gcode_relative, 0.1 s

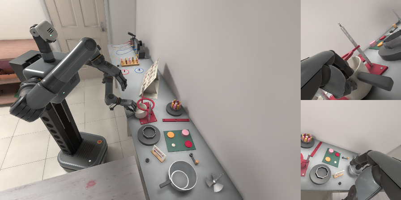R 518 -122 525, 0 0 -100, 100 0 0, 96, tips 17 -13 122, 29 106 123, 6 107 125, -18 107 121. L 560 120 69, 53 8 -84, -83 -16 -54, 0, tips 17 -39 123, 24 -57 124, 6 -53 124, -14 -60 120. Base. Camera 788 -728 1023, -8 73 -68, 98 18 8

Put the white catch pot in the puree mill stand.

T2 G91 G1 X0.0 Y0.0 Z0.0 A0.0 B0.0 C0.0 S1.7
T2 M100 (thumb) -0.1 1.2 0.3
T2 M100 (middle) 0.0 -1.1 0.2
T2 M100 (ring) 0.0 -0.9 0.2
